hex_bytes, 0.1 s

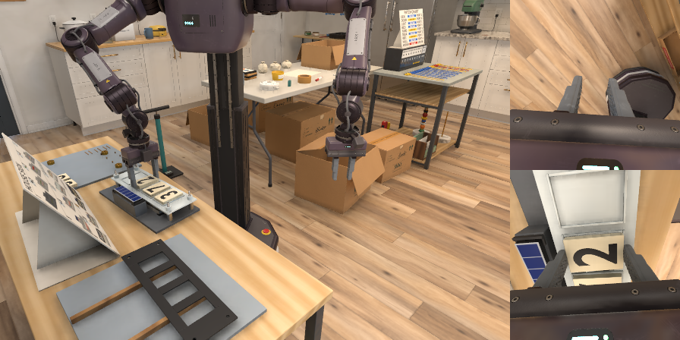R -376 553 1022, 1 100 -5, 67 3 74, 74. L 262 502 939, 0 100 0, -100 0 -3, 34. Base. Camera 618, -1 46 89, 100 1 0

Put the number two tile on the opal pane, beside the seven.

7FC7F380F7E88408016AF800800800800800800B0A800800800
